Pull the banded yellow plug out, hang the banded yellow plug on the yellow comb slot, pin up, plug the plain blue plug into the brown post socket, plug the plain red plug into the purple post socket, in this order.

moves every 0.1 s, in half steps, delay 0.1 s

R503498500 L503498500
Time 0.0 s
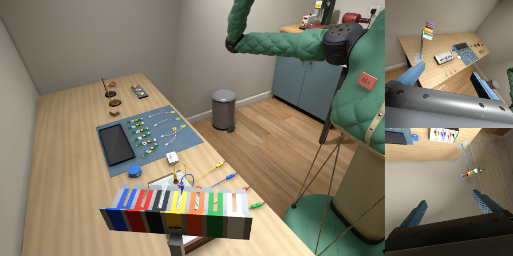C535 R535515465449542425582497443110e557590582 L590523305423554535527478594110e682596233

hold
R500500497502498499500
R497506492503492500500e495506494
R493510485504488499500e494508495
R489516479508484497500e487506490
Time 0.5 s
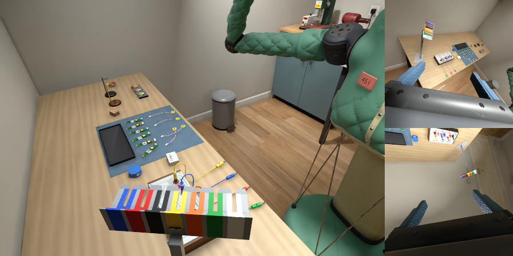C535 R535516463452544424584498446110e557590582 L590523305423554535527478594110e682596233

R485520471508480497500e486500485
R484526462509474496500e483504485
R480532457508470494500e483502481
R479536453508468494500e480506480
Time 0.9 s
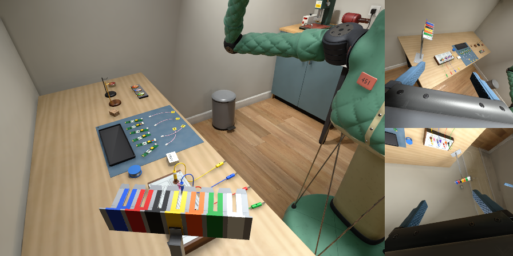C535 R531521456467550420592498461110e554590579 L590523305423554535527478594110e682596233

R477540447506464495500e477504477
R476542445504462495500e476504475
R473548442502460493500e475504474
R472552441500460493500e476504475
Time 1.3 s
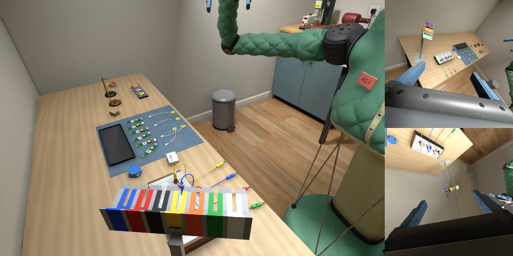C535 R525531444492555417599494487110e549590574 L590523305423554535527478594110e682595233

R470554438494460492500e474500469
R469556436491462492500e473502468
R466562436488464491500e473500468
R463568438487468490500e474500469
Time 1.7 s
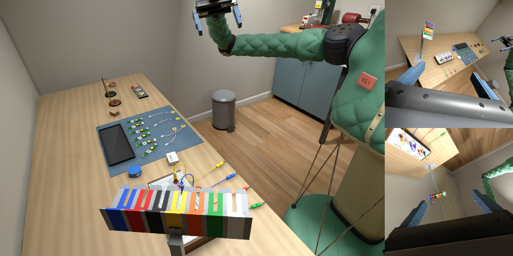C535 R518544429521551416598489518110e544590569 L590523305423554535527478594110e682595233

R459570440484472489500e474500469
R457574440481476492500e473500465
R453578445480482493500e476498468
R451584449480486493500e476496468
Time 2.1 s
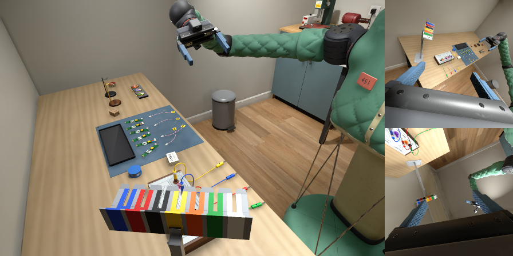C535 R508560416541538417591485539110e539589563 L590523305423554535527478594110e683595233

R448588452481492495500e476494468
R446588459484496495500e476498465 L502496503
R445592464485500497500e477498467
R445594471484504499500e480496470
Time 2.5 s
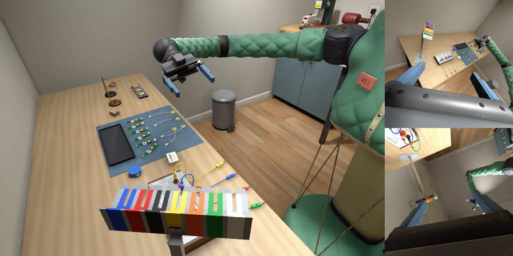C535 R496580405548525416587487547110e535588557 L590523305423554535527478594110e683595233

R446594479487508503500e481494472
R449590486490510503500e483494475
R451586492492510503500e483494475
R452586497495510504500e484498472
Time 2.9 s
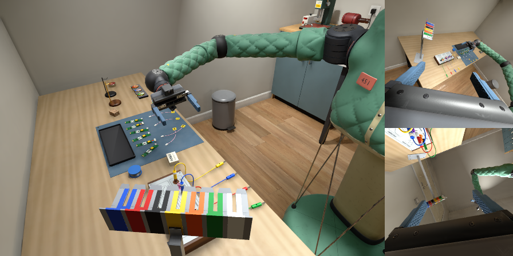C535 R484600400544517412590492543110e532586553 L590523305423554535527478594110e683595233

R456578501496512505500e485498474
R461570505498512507500e487492480
R468562507499510506500e487498480
R473550508499508506500e487498480
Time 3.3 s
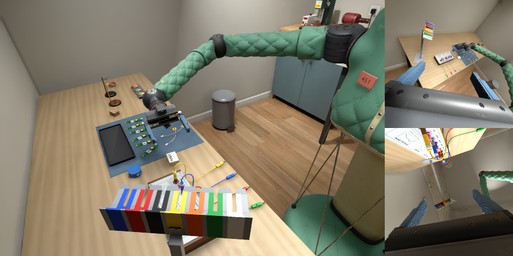C535 R474619400535516408593497535110e530584550 L590523305423554535527478594110e683595233

R476538508499506506500e491500482
R483530508501506504500e491500484
R489518506
R496508505501502502500
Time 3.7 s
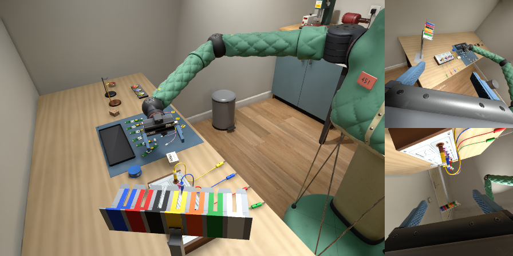C535 R470626402531517407595500532110e529584549 L590523305423554535527478594110e683595233

hold
hold
hold
hold
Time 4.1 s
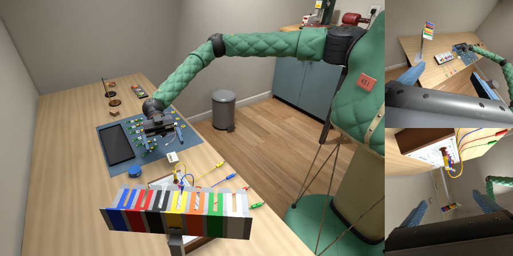C535 R469626402531518407595500531110e529583549 L590523305423554535527478594110e683595233

hold
hold
R502494503
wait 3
R502502503500500500460
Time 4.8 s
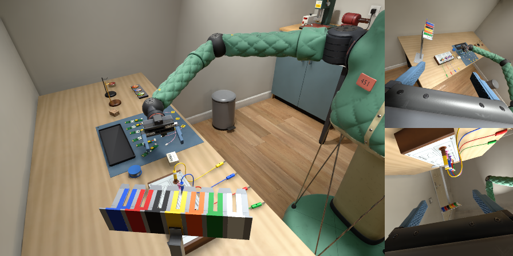C535 R470626402531518407595500531110e529583549 L590523305423554535527478594110e683595233

R502508503500500500460
R505520504500500500460
R507534502500500500460
R508550501500500500464
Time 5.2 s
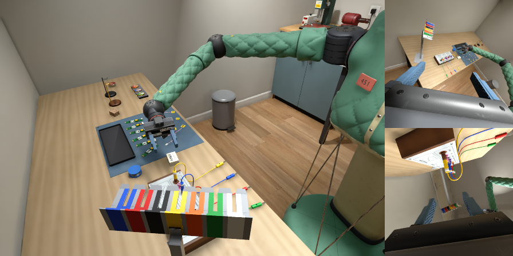C535 R470632402531518407595500531033e529586549 L591523305423554535527478594110e683595233

R511560501e495536481
R512560499e494532479
R512556493e492532476
R516544478e490534470
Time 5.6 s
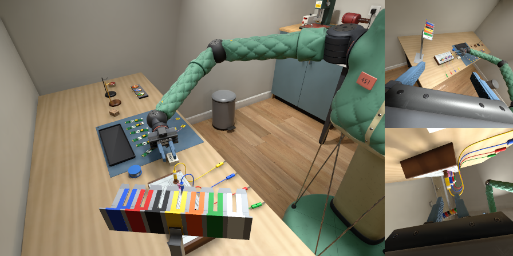C535 R473644401531518407595500531028e529592547 L590523305423554535527478594110e683595233

R516522465498500501500e487524467
R518512461e485516464
R516508462
R513502467
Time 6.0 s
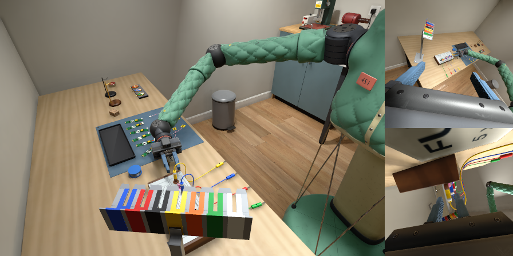C535 R476649392531517407595500532028e527595542 L590523305423554535527478594110e683595233

R509502476
R506500485
R505498494
R503498500
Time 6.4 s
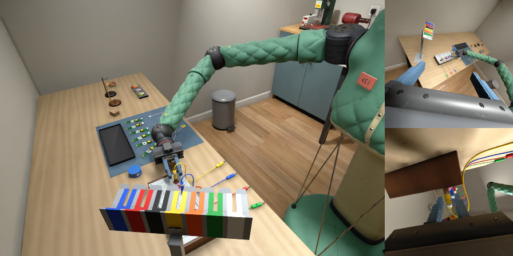C535 R477649388531517407595500531028e526596540 L590523305423554535527478594110e683595233

hold
R501496502500500500472
R501496502
hold
hold
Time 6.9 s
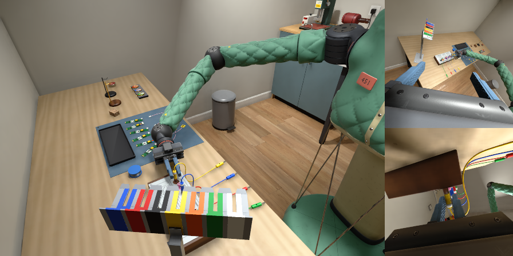C535 R477649388531517406595500531011e526596539 L590523305423554535527478594110e683595233

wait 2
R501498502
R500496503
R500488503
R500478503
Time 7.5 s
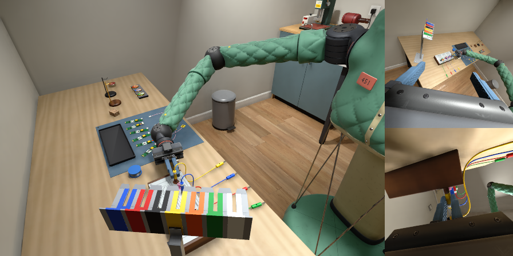C535 R477649388531518407595500532011e526596539 L590523305423554535527478594110e683595233

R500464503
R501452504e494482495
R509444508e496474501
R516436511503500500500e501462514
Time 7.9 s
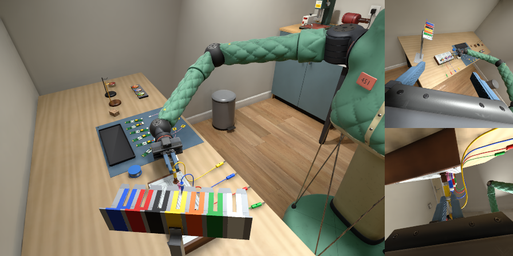C535 R477638389531518407595500531007e526591542 L591523305423554535527478594110e683595233

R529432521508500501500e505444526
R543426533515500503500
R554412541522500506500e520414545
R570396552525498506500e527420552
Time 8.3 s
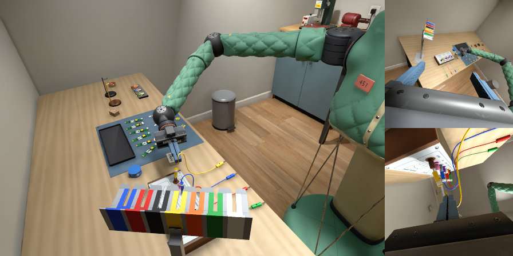C535 R483630393528531409596498529001e529576550 L588524304424554535527477594110e683595233

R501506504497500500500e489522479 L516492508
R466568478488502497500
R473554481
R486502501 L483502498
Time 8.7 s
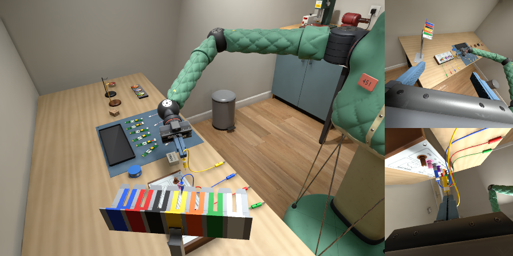C535 R483631394527530409596499528001e529578549 L590523305423554535527477594110e683595233

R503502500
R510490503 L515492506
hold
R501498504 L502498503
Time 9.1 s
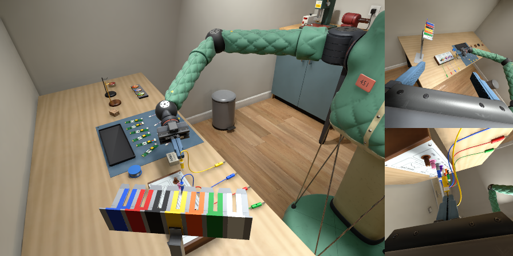C535 R484631393528530409596499529001e529578549 L591523305423554535527478594110e683595233

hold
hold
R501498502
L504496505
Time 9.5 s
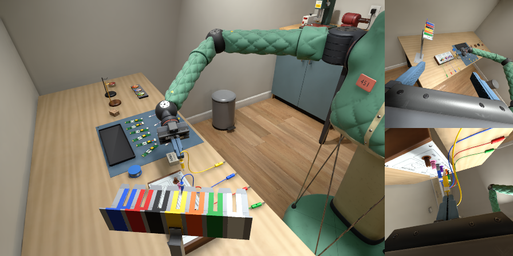C535 R483632393528530409596499529001e529578549 L590523304423554535527478594110e683595233

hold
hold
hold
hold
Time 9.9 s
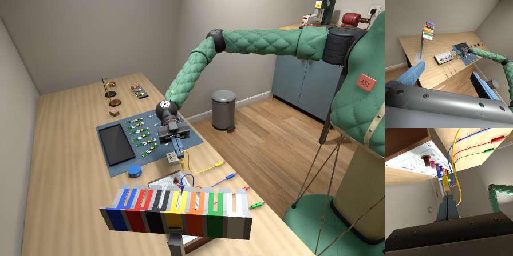C535 R483631393528530409596499529001e529578549 L590523305423554535527478594110e683595233

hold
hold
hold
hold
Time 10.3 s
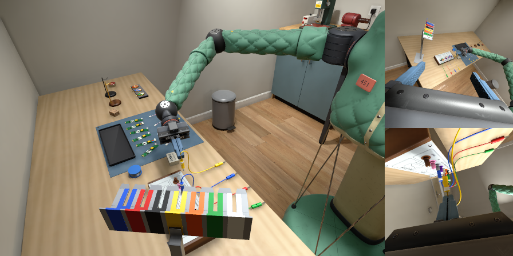C535 R483632393528530409596499529001e529578549 L590523305423554535527478594110e683595233

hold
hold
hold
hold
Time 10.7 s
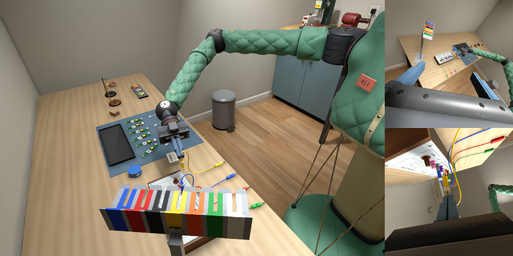C535 R483632393528530409596499529001e529578549 L590523305423554535527478594110e683595233

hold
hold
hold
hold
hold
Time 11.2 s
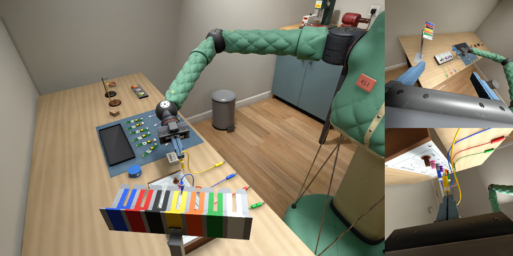C535 R483632393528530409596499529001e529578549 L590523305423554535527478594110e683595233

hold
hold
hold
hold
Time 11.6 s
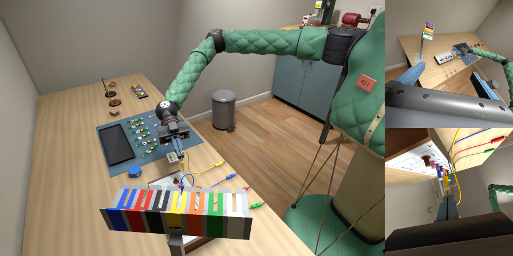C535 R483632393528530409596499529001e529578549 L590523305423554535527478594110e683595233

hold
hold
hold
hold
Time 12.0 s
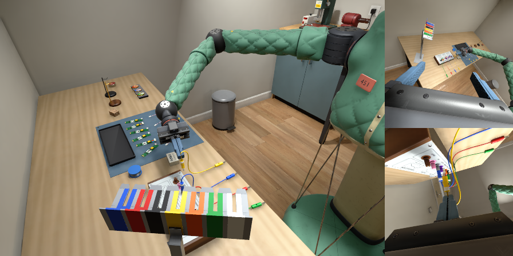C535 R483632393528530409596499529001e529578549 L590523305423554535527478594110e683595233

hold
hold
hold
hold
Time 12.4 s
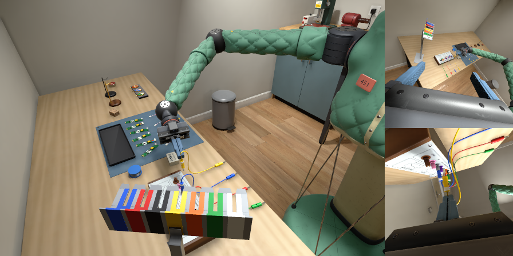C535 R483632393528530409596499529001e529578549 L590523305423554535527478594110e683595233

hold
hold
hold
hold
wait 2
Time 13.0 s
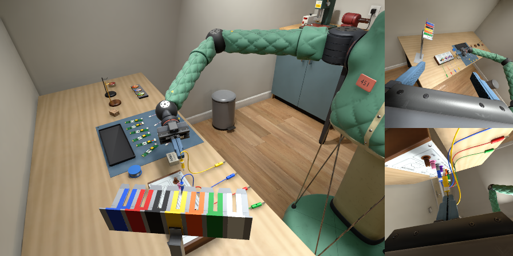C535 R483632393528530409596499529001e529578549 L590523305423554535527478594110e683595233

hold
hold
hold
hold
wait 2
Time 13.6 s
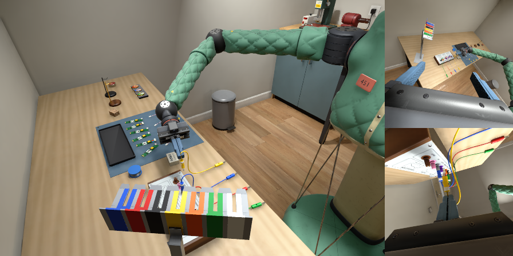C535 R483632393528530409596499529001e529578549 L590523305423554535527478594110e683595233

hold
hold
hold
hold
